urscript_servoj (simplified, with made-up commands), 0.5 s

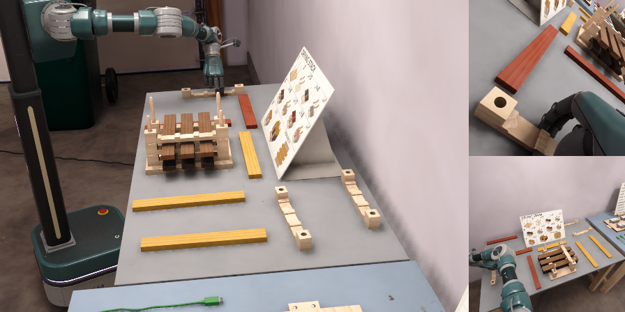R joints 87 20 -114 62 83 -100 155, 600 -193 15, 0 0 -100, -38 -93 0, 23, tips 15 27 124, 24 65 125, 6 65 125, -10 40 64, -21 39 57. Torso joints 664. Base. Camera -264 -2096 796, 39 80 -46, 89 -45 -5
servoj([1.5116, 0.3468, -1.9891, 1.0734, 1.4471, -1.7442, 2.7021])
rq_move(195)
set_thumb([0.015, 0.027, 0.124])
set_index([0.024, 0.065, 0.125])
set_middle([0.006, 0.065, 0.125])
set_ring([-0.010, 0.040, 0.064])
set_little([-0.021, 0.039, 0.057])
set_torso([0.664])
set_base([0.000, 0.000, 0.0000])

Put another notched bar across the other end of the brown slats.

servoj([1.6059, 0.3944, -2.0087, 1.1991, 1.4516, -1.7684, 2.6690])
rq_move(237)
set_thumb([0.019, 0.061, 0.110])
set_index([0.021, 0.047, 0.119])
set_middle([0.005, 0.047, 0.117])
set_ring([-0.010, 0.040, 0.058])
set_little([-0.021, 0.039, 0.054])
set_torso([0.665])
set_base([0.000, 0.000, 0.0001])
